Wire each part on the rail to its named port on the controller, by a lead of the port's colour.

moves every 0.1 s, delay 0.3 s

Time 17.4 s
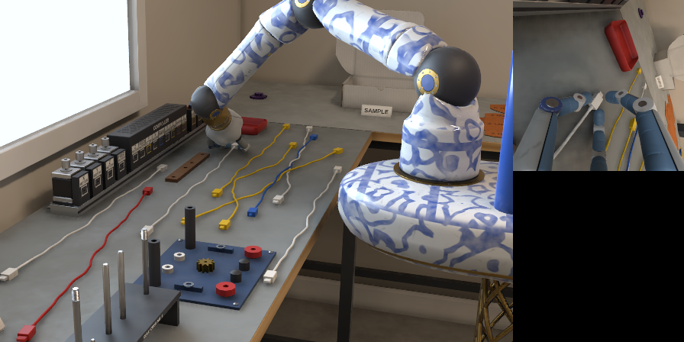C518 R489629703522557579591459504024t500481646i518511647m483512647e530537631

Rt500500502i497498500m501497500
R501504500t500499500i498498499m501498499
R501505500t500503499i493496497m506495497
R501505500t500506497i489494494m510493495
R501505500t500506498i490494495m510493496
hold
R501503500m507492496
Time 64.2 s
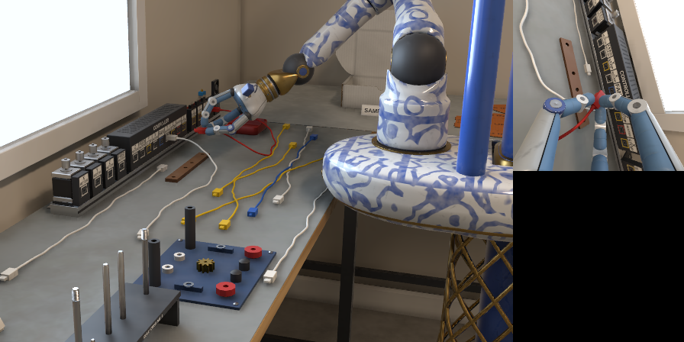C518 R474611674416551481457460581011t500485645i508505643m489510646e586525693

R487508540500520495500t500508497i496497498m509491495
R485512528499519496500t500510496i495497498m510490494
R484513517500518496500t500511495i495497497m511489493
R487511508500514497500m511488492
R491507503500509498500
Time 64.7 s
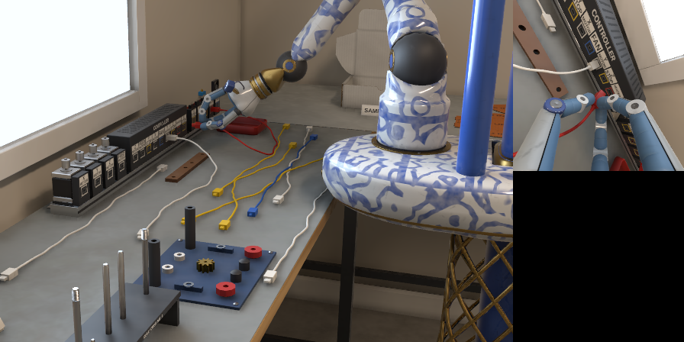C518 R470615696418557508484463591007t500485646i504503641m491511645e573515687

R496503501500505499500t500509496i499500500m509489494
Rt500507496i502501501m506490495
hold
R500500500t500507497
Ri499500500
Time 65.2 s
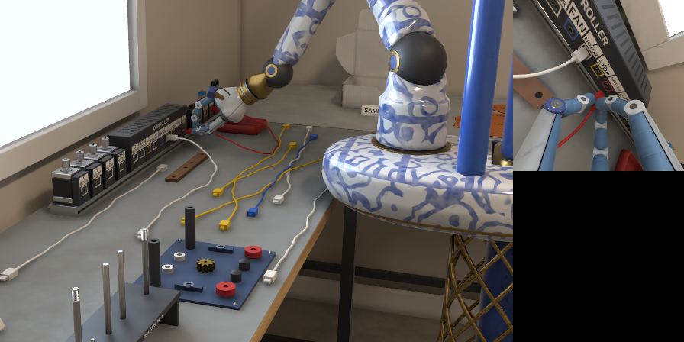C518 R466619700423560522498464593006t500486646i503502641m491511645e556512681

Rt500504499i503502502m501492498
Rt500504498
Rt500505498
Rm503493497
R499499500
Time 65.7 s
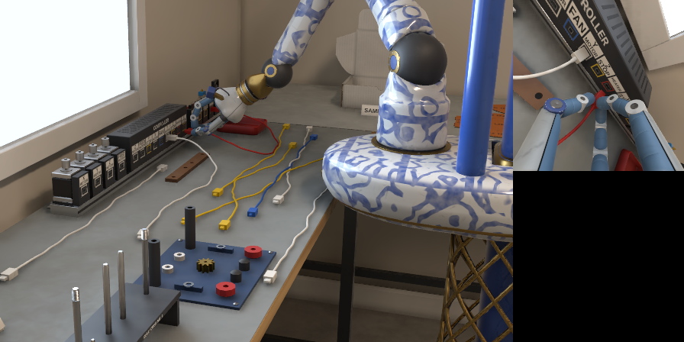C518 R466619700423560522499464593008t500485646i505503642m490510645e556512681

R495499502498501499500
R491498503497502499500
R491499503497502499500
R493499502
R495499501500500500500
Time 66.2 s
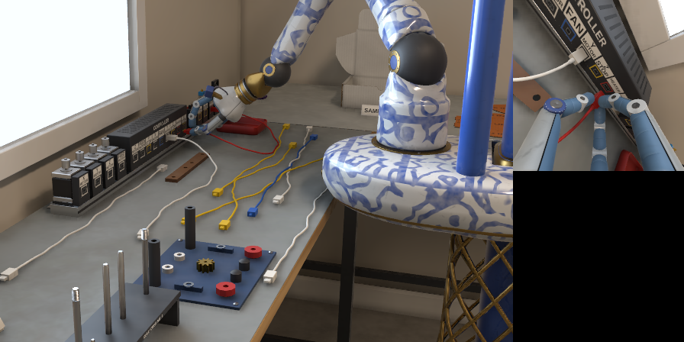C518 R464619700424561522499466594010t500484646i507504643m488509646e555512681

R496499500
R498500501
R499501502
R499501502
R497500501499500500500m504495497
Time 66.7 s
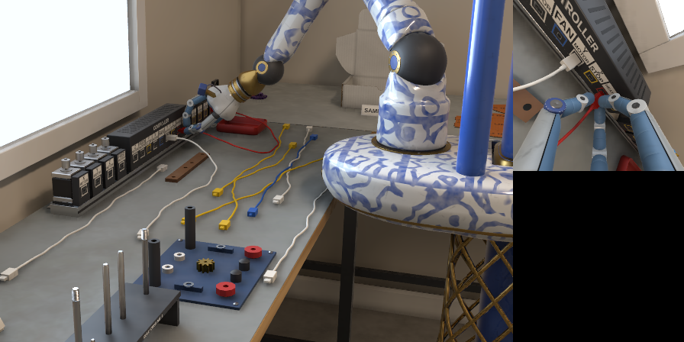C518 R461619701424562522500467594010t500484646i507504643m488509646e554512680

R497501501496500501500t500507496i499499499m506494496
R497502501494500502500t500508496i497498498m508493496
R497501501499500501500t500509495i496498497m509492495
R497499500505500499500t500510495i495497497m510491494
R497498499t500511495i495497497m512490493
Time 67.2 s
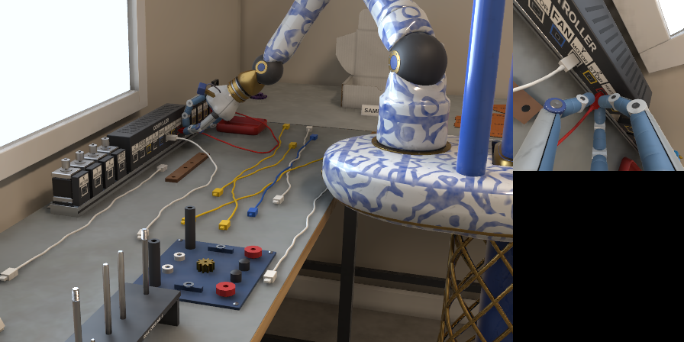C518 R461619702424562519500470596010t500485646i507504643m488510645e555514682

Ri496498498m512489492
hold
R498501500501500500500m512488492
hold
hold
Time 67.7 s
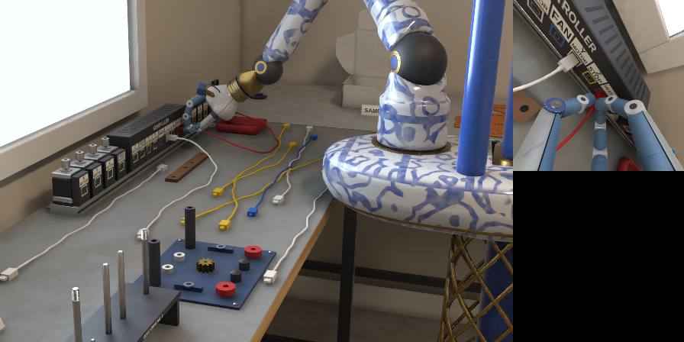C518 R461619702424562521500468595005t500486645i503501640m489510645e553513681

hold
R499501500501500506500t500512494i496498498m513488491
R500501500502500512500m514487491
R500502500502500515500t500513494i495498497m515487490
R500502500502500516500
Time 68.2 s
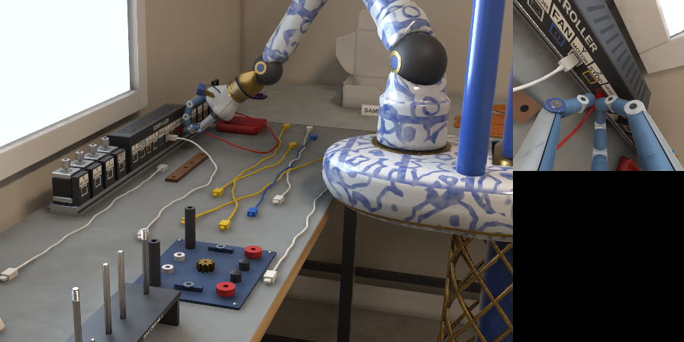C518 R461619701424561522500467594005t500486645i502501640m489510645e553513680

R500502500502500517500
R500502500501500516500
R500503501496500511500
R499504501492500507500
R498500501495500503500
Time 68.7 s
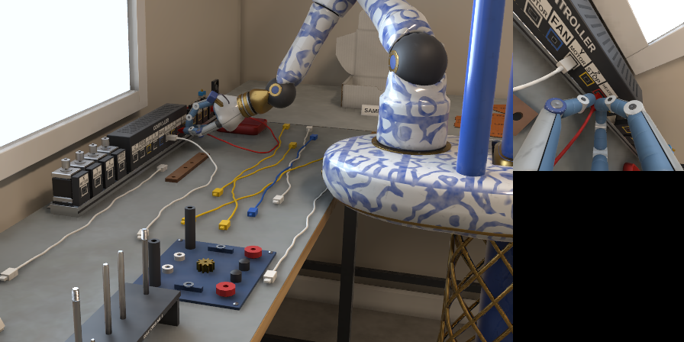C518 R461619701411538524510464593004t500486645i502501640m490511645e558524689

R497496501502500500500m513486490
R496499499510500498500
R496503499515500497500
R496501499
R496497500501500500500
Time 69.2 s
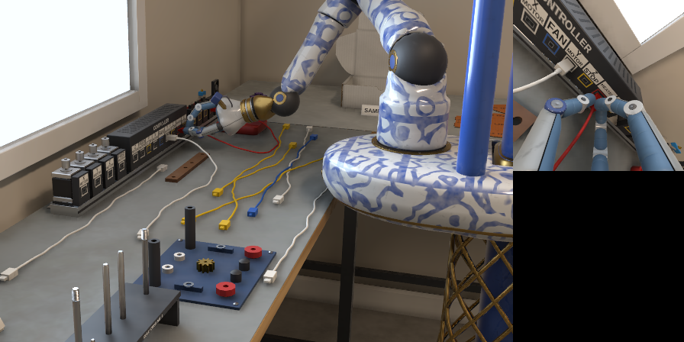C518 R461619701409533524512466593004t500486645i502501640m490511645e561530693

R496499502493500502500
R497503503490500503500i497498498m514485490
R497502501495500502500
R497497500501500500500
hold
